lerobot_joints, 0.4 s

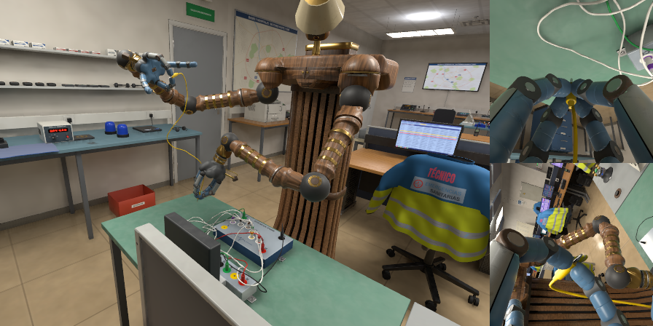R joints 55 75 -54 82 145 -93 148, 665 -251 667, -21 96 -21, -40 -28 -88, 4, tips 0 -11 162, 121 0 175, -1 12 162, -123 0 175. L joints 13 46 -83 109 28 -89 0, 577 -202 158, 38 -27 -88, -5 95 -31, 6, tips 0 12 178, 13 0 178, 0 -13 178, -12 1 178. Torso joints 398. Base. Camera 1219 665 661, -70 -65 -30, -69 72 5
{"right_j1.pos": 54.6, "right_j2.pos": 75.2, "right_j3.pos": -53.7, "right_j4.pos": 82.0, "right_j5.pos": 144.5, "right_j6.pos": -93.5, "right_j7.pos": 148.4, "right_grip.pos": 2, "right_thumb_x.pos": 0.0, "right_thumb_y.pos": -11.3, "right_thumb_z.pos": 161.6, "right_index_x.pos": 120.9, "right_index_y.pos": 0.2, "right_index_z.pos": 175.5, "right_middle_x.pos": -0.6, "right_middle_y.pos": 12.4, "right_middle_z.pos": 162.1, "right_ring_x.pos": -122.8, "right_ring_y.pos": -0.2, "right_ring_z.pos": 174.8, "left_j1.pos": 13.0, "left_j2.pos": 46.5, "left_j3.pos": -83.2, "left_j4.pos": 108.9, "left_j5.pos": 27.5, "left_j6.pos": -89.4, "left_j7.pos": -0.5, "left_grip.pos": 3, "left_thumb_x.pos": 0.0, "left_thumb_y.pos": 12.4, "left_thumb_z.pos": 178.0, "left_index_x.pos": 12.8, "left_index_y.pos": -0.4, "left_index_z.pos": 178.3, "left_middle_x.pos": 0.5, "left_middle_y.pos": -12.7, "left_middle_z.pos": 178.0, "left_ring_x.pos": -12.4, "left_ring_y.pos": 0.6, "left_ring_z.pos": 177.9, "t1.pos": 397.7, "forward.pos": 0.0, "left.pos": 0.0, "turn_left.pos": 0.0}

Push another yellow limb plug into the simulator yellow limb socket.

{"right_j1.pos": 54.9, "right_j2.pos": 68.1, "right_j3.pos": -58.1, "right_j4.pos": 86.7, "right_j5.pos": 139.0, "right_j6.pos": -90.3, "right_j7.pos": 144.8, "right_grip.pos": 0, "right_thumb_x.pos": -1.0, "right_thumb_y.pos": 1.6, "right_thumb_z.pos": 150.5, "right_index_x.pos": 120.8, "right_index_y.pos": 0.2, "right_index_z.pos": 175.5, "right_middle_x.pos": 1.5, "right_middle_y.pos": -8.5, "right_middle_z.pos": 144.1, "right_ring_x.pos": -129.5, "right_ring_y.pos": -0.3, "right_ring_z.pos": 170.6, "left_j1.pos": 25.7, "left_j2.pos": 49.5, "left_j3.pos": -86.2, "left_j4.pos": 115.5, "left_j5.pos": 42.5, "left_j6.pos": -92.8, "left_j7.pos": -16.4, "left_grip.pos": 0, "left_thumb_x.pos": 0.0, "left_thumb_y.pos": -11.0, "left_thumb_z.pos": 162.2, "left_index_x.pos": -21.1, "left_index_y.pos": 1.0, "left_index_z.pos": 152.9, "left_middle_x.pos": 0.5, "left_middle_y.pos": 20.3, "left_middle_z.pos": 154.0, "left_ring_x.pos": 20.4, "left_ring_y.pos": -0.4, "left_ring_z.pos": 154.0, "t1.pos": 398.0, "forward.pos": 0.0, "left.pos": -0.1, "turn_left.pos": 0.0}
